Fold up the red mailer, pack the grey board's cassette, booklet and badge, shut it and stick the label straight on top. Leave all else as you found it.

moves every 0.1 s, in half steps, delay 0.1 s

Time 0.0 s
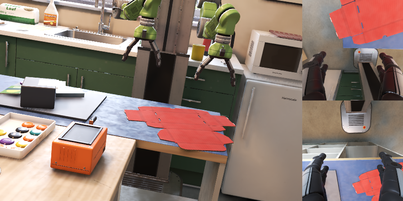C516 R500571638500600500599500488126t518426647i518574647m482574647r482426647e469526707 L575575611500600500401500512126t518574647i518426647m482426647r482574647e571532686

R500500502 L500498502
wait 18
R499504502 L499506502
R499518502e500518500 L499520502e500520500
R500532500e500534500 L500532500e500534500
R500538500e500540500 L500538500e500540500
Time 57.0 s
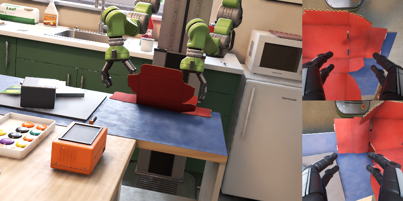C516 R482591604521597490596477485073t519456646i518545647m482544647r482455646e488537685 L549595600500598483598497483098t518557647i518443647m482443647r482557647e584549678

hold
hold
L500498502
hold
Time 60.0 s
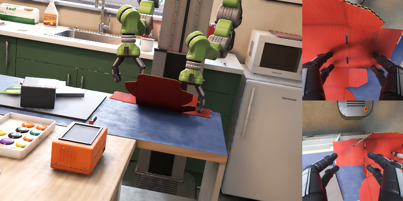C516 R488590624513598485598484485073t519456646i518545647m482544647r482455646e495540710 L549603600496598483599501483097t519557646i518443647m482443647r482557647e585550679

R514494464 Lt499500501i500496502
Li500499500
Li500502499
L501502504t500499500
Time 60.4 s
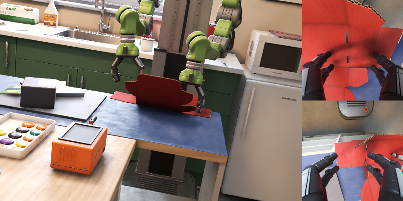C516 R488590621514598486598484485073t519456646i518545647m482544647r482455646e494540705 L549603599496599484599501483103t518558647i518439648m482443647r482557647e585550678

Li500500499
Re500490500 Lt501494500i500504501m500507501r500493501e500502502
Re500476502 Lt501489501i500511502m500515501r500485501e500504502
Re500468502 Lt500487501i500515502m500518501r500482501e500504500
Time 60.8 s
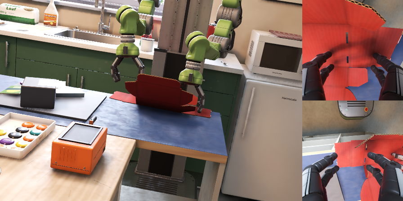C516 R488589621514598486598484485073t519456646i518545647m482544647r482455646e494537705 L549603599496598483599501483100t518556647i518441647m482446647r482555647e585551679

R500500502 Lt500491500i500513501m500510500r500489500
Lt500494499i500508500m500504499r500496499
Li500505499m500499499r500498499
Li500503499m500498499r500499499
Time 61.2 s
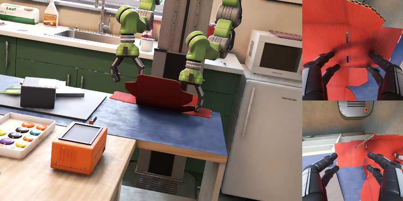C516 R488590621514598486598484485073t519456646i518545647m482544647r482455646e494535706 L549603599496599483599501483083t518547647i518448648m482459647r482544647e585551678

Lt500498500
Lt500498500i500504500r500498500
Li500503500
hold
R504498499500500502500t500496500i500504500m500504500r500496500 L500500502t500501500i500500501m500497500r500501500
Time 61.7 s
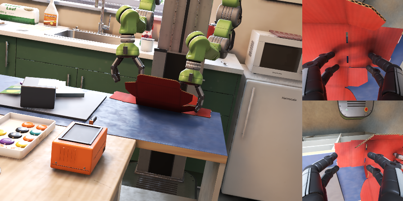C516 R488589621514598486598484485073t519456646i518545647m482544647r482455646e494535706 L549603599496599483599501483081t518545646i518448647m482457647r482545647e585551679

R512494491501500504500t500490500i500509500m500510500r500490500 L500496502t500521499i500482498m500477499r500521499
R522492480500502508500t500487500i500513500m500513500r500487500 L500494502t500545489i500460489m500453490r500543491
R528492473501502512500i500510500r500490500 L500492502t500551481i500452481m500449484r500554481
R530494472499502513500 L500478502t500536482m500460482
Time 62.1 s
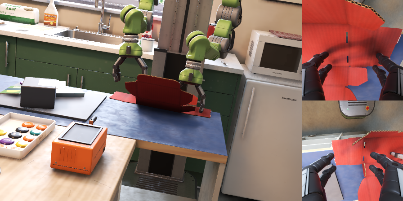C516 R492588617508599487598490484096t519444646i518556647m482555647r482444647e494535702 L549603599496598483599501483126t518584639i518416640m482418641r482581641e585551679

R532496470497502513500 L500446502i500482489
R530504470495502515500 L507422504502496501500t500510492
R526514473495502514500 L518418508506488509500
R522526480496502509500 L531432511514476515500r500503498
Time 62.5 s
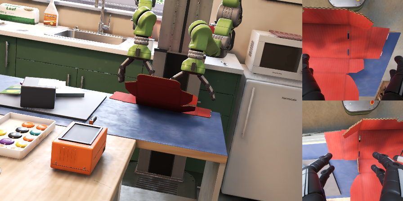C516 R498590610497599484598500483099t519442646i518557647m482557647r482443647e495536697 L551588600494599484599504487126t518601628i518398629m482398629r482599631e585548677

R514536488 L545454514520464524500
R507542494499500502500 L551470516525456529500
R502540500 L551482516526454531500
R500536502 L546488514525454529500
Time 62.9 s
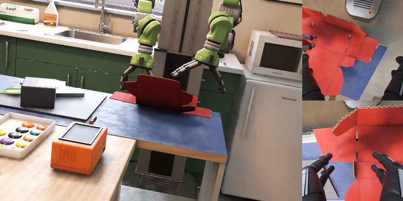C516 R500598608494598484598503482099t519442646i518557647m482557647r482443647e496539695 L560581603477597496595523519126t518601627i518398629m482398629r482602629e589544678

R499532504 L537496508528452524500
R499528502 L525502502530452522500
R500530502 L518506500529450520500
R499530502 L516510498529450518500
